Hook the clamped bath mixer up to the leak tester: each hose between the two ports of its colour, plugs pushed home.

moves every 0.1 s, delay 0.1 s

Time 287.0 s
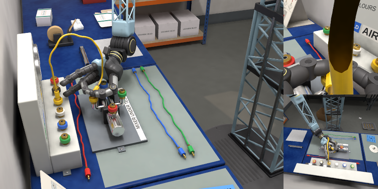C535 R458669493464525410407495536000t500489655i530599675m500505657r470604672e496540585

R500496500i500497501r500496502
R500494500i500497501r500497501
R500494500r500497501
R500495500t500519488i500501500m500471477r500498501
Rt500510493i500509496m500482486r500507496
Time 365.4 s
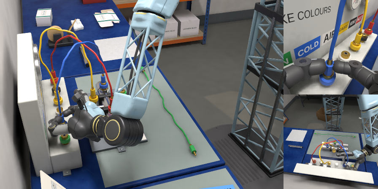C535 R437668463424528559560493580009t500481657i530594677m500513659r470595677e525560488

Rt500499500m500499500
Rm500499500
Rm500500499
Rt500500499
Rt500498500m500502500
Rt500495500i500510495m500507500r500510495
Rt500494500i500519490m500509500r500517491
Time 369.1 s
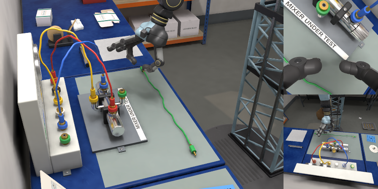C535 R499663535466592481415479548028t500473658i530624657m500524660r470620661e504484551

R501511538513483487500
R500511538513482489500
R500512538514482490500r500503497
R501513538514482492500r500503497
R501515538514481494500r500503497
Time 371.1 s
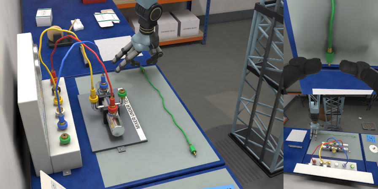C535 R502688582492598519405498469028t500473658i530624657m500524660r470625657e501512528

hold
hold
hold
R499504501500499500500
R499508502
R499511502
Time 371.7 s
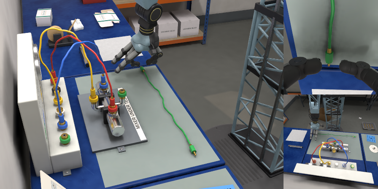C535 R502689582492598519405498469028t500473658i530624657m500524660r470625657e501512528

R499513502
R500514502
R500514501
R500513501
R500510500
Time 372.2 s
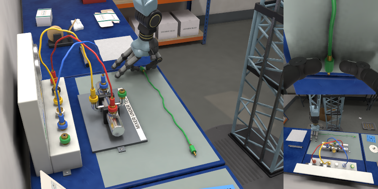C535 R502696583492598519405498469028t500473658i530624657m500524660r470625657e500519529

R500507500
R500505500
hold
hold
hold
R500502500t500500501m500499501
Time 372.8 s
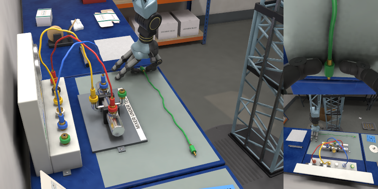C535 R502698583492598519405498468027t500474657i530624657m500524659r470625657e499522529

Rt500504501m500496501
hold
Rm500496501
Rt500503501m500496501
Rm500495501
Rt500503501
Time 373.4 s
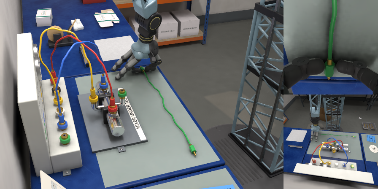C535 R502698583492598519405498468017t500478657i530624657m500519660r470625657e499522529

Rm500495500
Rt500502499i500499501m500494497r500499501
Rt500510494i500495504m500481489r500494505
Rt500518489i500493506m500471479r500493506
Rt500520488i500493506m500469477r500492506
R500499499t500521488i500492506m500468477r500492506
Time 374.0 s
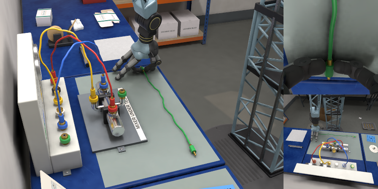C535 R501698583491598519405498468009t500481656i530623658m500513659r470620661e499522529

R500490498499500499500t500521488r500492506
R500479495498500499500i500492506r500492505
R499467490496501499500i500492506m500467476r500492505
R498459484494502499500t500518490i500492505m500470480r500492505
R496454478492503499500t500514492i500492505m500475484r500492505e505440532
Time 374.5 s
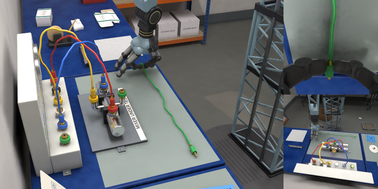C535 R501690581492598515405497469009t500482656i530614665m500514659r470608669e499513533

R495452473490505500500t500515491i500492505m500474483r500492505e508438539
R494450467488507501500t500517490i500492505m500471480r500492504e512438545
R493450462487509502500t500519488i500492504m500468477r500495502e515441546
R493452457486511504500t500520487i500492504m500467475
R493454454486513505500i500493503r500498501
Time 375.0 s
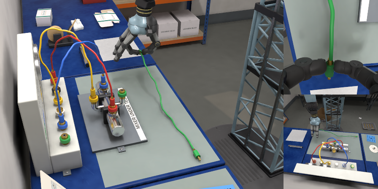C535 R499665565490600499402490480009t500482656i530601673m500514659r470596676e505481550

R495458451486514506500
R496461449486516508500
R497465447487517509500
R497468444488518510500
R498472442489519510500
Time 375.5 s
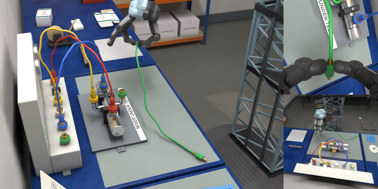C535 R496643539474595481404476511009t500482656i530595676m500514659r470594677e515462552

R499475441490520511500e519491449
R499480441491520511500e520496442
R499484440492519511500e521500441
R498488440492520510500e522505441
R497492439492521509500e523508440
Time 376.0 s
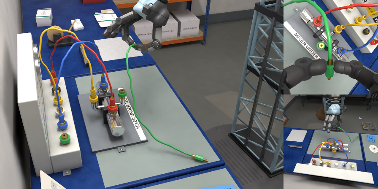C535 R494630507450584479420464548009t500482656i530594676m500514659r470594677e525457525

R495496438491521509500e523513442
R494500438491521509500e522517446
R491504440491521508500
R489506442490521508500
R486510446490521508500
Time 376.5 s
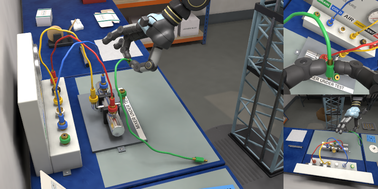C535 R490628475431572490451465580009t500482656i530594676m500514659r470594677e536464497

R484512449490521509500
R480515453489520510500
R477517457489519511500
R471519464490519512500
R466520469491518514500
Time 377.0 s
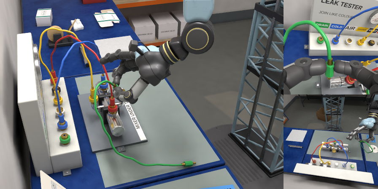C535 R481635449419559506490477597009t500482656i530594676m500514659r470594677e540483479

R461522478493517515500
R458523486494516515500
R455523496495514516500
R453523505497512516500
R455523510499509514500
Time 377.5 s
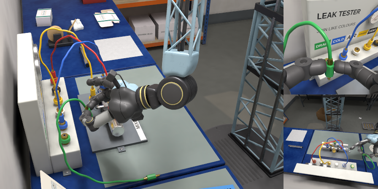C535 R460646439412539527526492596009t500482656i530594676m500514659r470594677e539515469

R461523514499507512500e502557498
R469523515499504510500
R480523511500502507500
R488519508500501504500
R494509504
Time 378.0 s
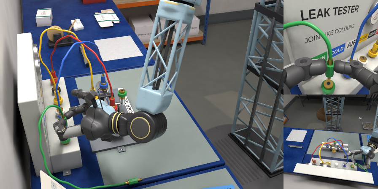C535 R442658445410522539539499592009t500482656i530594676m500514659r470594677e539544469

R498501501t500519489i500499501m500468477
Rt500516491i500496502m500472481r500497501
Rt500513493i500493503m500476485r500495502
Rt500510495i500493503m500481489r500495502
Rt500509496i500499501m500483491r500498501
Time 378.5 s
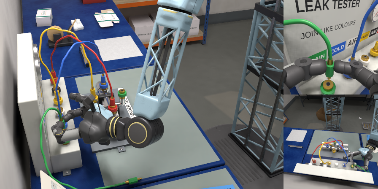C535 R441660446410521539539500592009t500482656i530591677m500514659r470592678e539548470

Ri500503499r500501499
R500501500i500504498r500503498
R501502499501500501500
R501504499i500503499r500503499
R501505499
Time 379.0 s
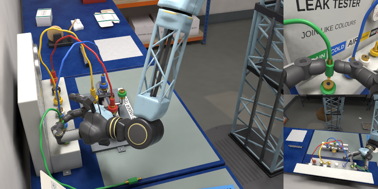C535 R441661446410520539539500592010t500481657i530592677m500514660r470592677e539548470

R501505500500500501500
R501505500
R501505500
R500504500
R500505500
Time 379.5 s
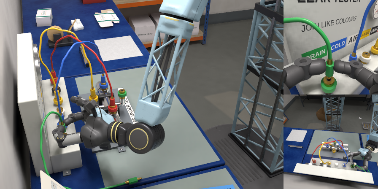C535 R442663445410519539539500592010t500481657i530594677m500514660r470594677e540552470

R500505500
R500505501
R500506501t500511494i500501500m500481489r500501500
R500507501t500513493m500478486
R500508501t500515491m500475483
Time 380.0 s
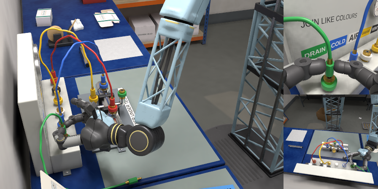C535 R442665445410519539539500592010t500481657i530595677m500514660r470595677e540555470

R500507501t500517490m500472481
R501508502t500519488m500469478
R501510502t500521487m500467475
R501511502
R501513502
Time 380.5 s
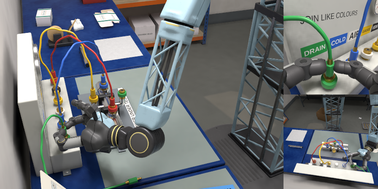C535 R442667445410519539539501592009t500482656i530595677m500514659r470595677e541557471

R501514502
R501514503
hold
hold
hold
R501506501
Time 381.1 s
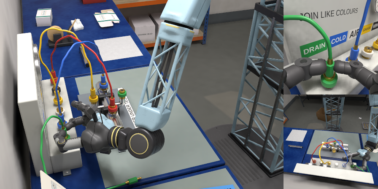C535 R442668446410519538539501592008t500482656i530595677m500514659r470595677e541558471

R500502500t500516491m500474483
R500502500t500505497m500490495
R500502500t500499500m500499500
Rm500499500
Rt500499500m500499500
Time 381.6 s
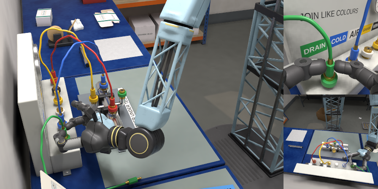C535 R442668445410519539539500592011t500481656i530595677m500515660r470595677e540557471

Rm500499499
Rt500497500m500501499
Rt500494500i500510495m500506499r500510495
Rt500494501i500517491m500506500r500517491
Rt500497501i500517490r500517490
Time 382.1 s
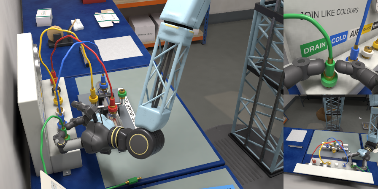C535 R442668445410519539539500592017t500478656i530597676m500518659r470597676e541558471

R502499499i500513491r500513491
R514496494500499499500t500498501m500503501r500509493
R528492489500497497500t500499501i500507495r500510492
R537488485499494492500r500508493e500457489
R538486484498492488500i500505496m500501500
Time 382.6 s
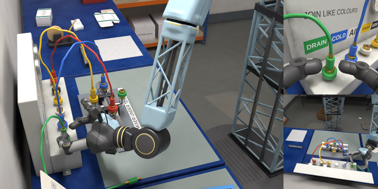C535 R447667443409521537537499593027t500474658i530615665m500524660r470619662e542553468

R532487487496489484500i500507494
R525490490494486481500
R519493492493485480500i500504496r500501499
R515495494493485479500i500502498
R513497495494485479500i500502498
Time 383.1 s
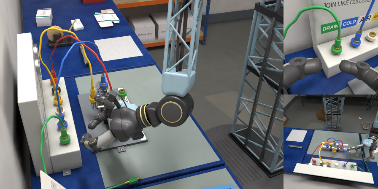C535 R463662436413548514516499599028t500473658i530623658m500524660r470624657e537522470

R512497496495484479500i500504496
R511499496496484479500
R510499496496484479500
R509500496498484479500
R509501497499484478500
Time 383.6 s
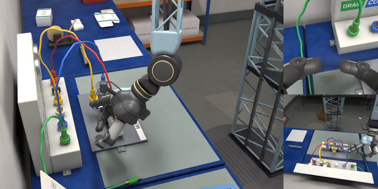C535 R471662432436576488489507599028t500473658i530622659m500525660r470624657e527502484

R509501496500485480500
R508502497501487482500
R508503497501489484500
R507503496502491487500
R506502496503494490500e543502454
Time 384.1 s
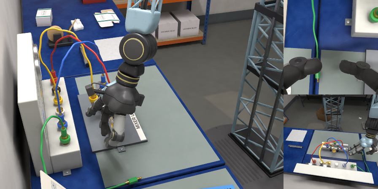C535 R476663430469592476468513594028t500473658i530622659m500525660r470625657e527495487

R506500495503495492500e540506459
R506501498504495492500e529508471
R505502497504496492500
R510507495507498492500e528521471
R516511491511501491500e535529466
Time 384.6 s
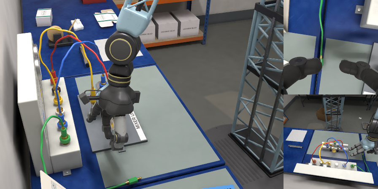C535 R480664429487597479461514591028t500473658i530622659m500525660r470625657e543498470

R519514489513502490500
R517519489514502489500
R516527489514500487500
R513532490511497487500
R509534492507495488500
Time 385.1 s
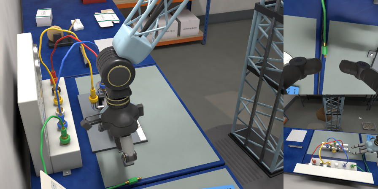C535 R489673424506600502464501593028t500473658i530622659m500525660r470625657e557519456

R504532496504496492500
R502528498501498496500
R501516499500499498500
R500505500
hold
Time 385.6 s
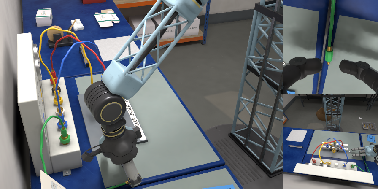C535 R492688421518598511459498591028t500473658i530622659m500525660r470625657e552542459

hold
R501503500
R501508500
R501511501500501500500
R501513500
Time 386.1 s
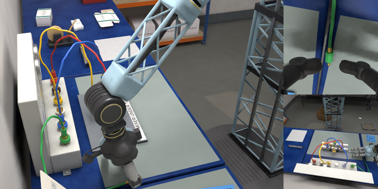C535 R493689421519598511459498591028t500473658i530622659m500525660r470625657e552543459

R501514501
R501515501
R500512500
R501510501
R500506500499501501500
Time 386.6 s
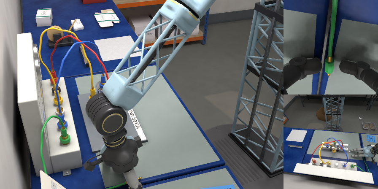C535 R493697422519598511460498591028t500473658i530622659m500525660r470625657e551551461

R500504500i500503498
R500504500
R500504501500500499500i500502498
Rt500499501
Ri500501499
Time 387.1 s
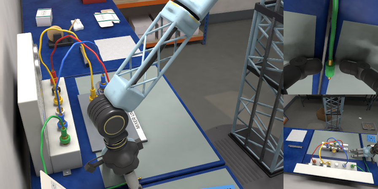C535 R493698421518598510460498592027t500474657i530625657m500524660r470625657e551551461

R500503501t500498501
Ri500499501
R500502501t500500501m500499501
Rt500504501m500496501
Rm500496501
Rt500504501m500496501
Rt500503501m500496501
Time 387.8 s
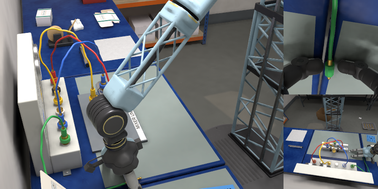C535 R493698421518598510460498592021t500477657i530625657m500521660r470625657e551551461

Rm500495501
Rt500503500m500495500
Rt500503500m500495500
Rt500502499i500499501m500494497r500499501
Rt500510494i500495505m500481489r500495505
Rt500518489i500493506m500471479r500493506
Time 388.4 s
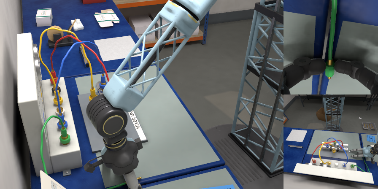C535 R493697421518598510460498592012t500480657i530625657m500515660r470624657e551551461

Rt500520487i500491507m500469476r500493506
R500500500t500522487i500489509m500468476r500492506
R500491500498500501500i500488510m500468477r500492506
R500480501497501502500i500489509r500492506
R501469504496502505500i500492506r500492505
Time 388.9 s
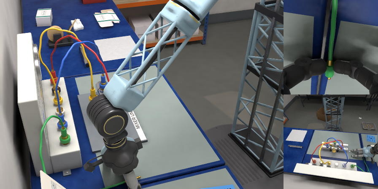C535 R492696422517598511460497592009t500482656i530617664m500514659r470614666e552549460

R502462510496502508500t500518490i500494504m500470480r500492505
R505462514496503511500t500515492i500494504m500475484r500492505
R508466519497504513500t500512494m500478488r500492505e526444487
R510470522497505513500t500514492i500499500m500475485r500495503e526448491
R510471526496506515500t500517490i500501499m500472481r500499500
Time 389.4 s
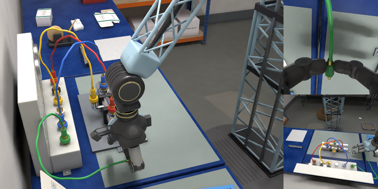C535 R494679427501600502466498594009t500482657i530605672m500514659r470602674e560520454

R510472530496506517500e520450500
R511476532497506518500i500505497r500501499e511455506
R510480530498505517500t500519488i500506496m500469478r500498501
R507483529499504515500m500470478r500497501
R505484531498504515500t500518489m500471479r500497501e479475521
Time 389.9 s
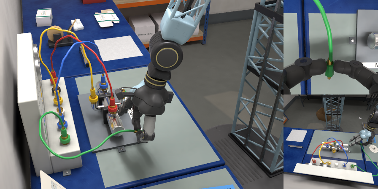C535 R499665442471596496476496597009t500482657i530604673m500514660r470600674e563493458

R505484533497504517500t500515492i500502499m500475484r500495502e489484513
R505484533497503519500t500512494m500480488r500494502e504494500
R500485539497502521500t500514492i500504498m500477485e518506487
R496486545496501523500t500516490i500503498m500474482r500499500e525518478
R491487547495499524500t500518489i500503498m500471479e521531477
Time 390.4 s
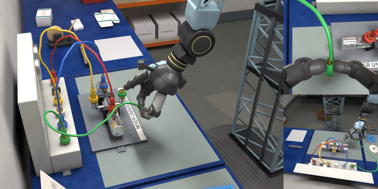C535 R500657460442582494483495598009t500481657i530604673m500514660r470592677e560486463

R487489547495498524500t500521486m500467474r500502499e511541480
R483492547495497523500e497551487
R480495547495496523500t500522486m500466474r500502500e491561490
R478498546494495522500r500501500e488568493
R478501542494495520500e485571499
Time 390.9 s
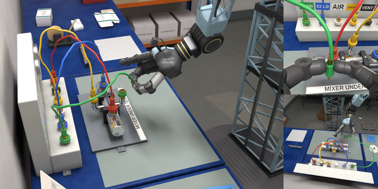C535 R493650484416552485480497598008t500482657i530605672m500513660r470594676e562507455

R479506536494495518500
R481512531495495515500
R485518524496496512500e496563505
R490522515497498508500e504554503
R495517507e503533503
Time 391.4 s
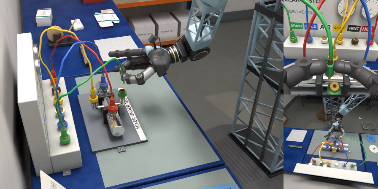C535 R483654501407525472471500596008t500482657i530605672m500514660r470594677e555540457

Re501513502
Rt500519489m500468478
Rt500516491i500501499m500473482r500497501
Rt500513493i500499500m500477486r500494502
Rt500510495m500482490r500496502
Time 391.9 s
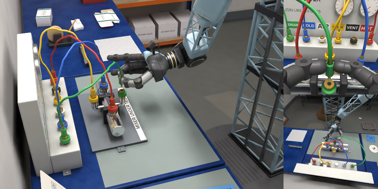C535 R482658503407521471471500596008t500482657i530604673m500514660r470593677e556548458

Ri500504497r500500501
R500500500i500507495r500503499
hold
hold
Ri500508495m500481489r500502499
hold
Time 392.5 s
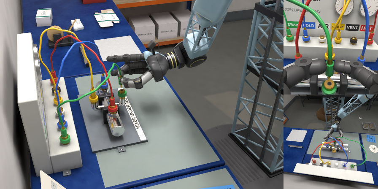C535 R482658503406521472471500596009t500481657i530600675m500514661r470592677e556548458

R500501501500500501500
R501503501
R501505501500500502500
R501506501
R501506501499500501500
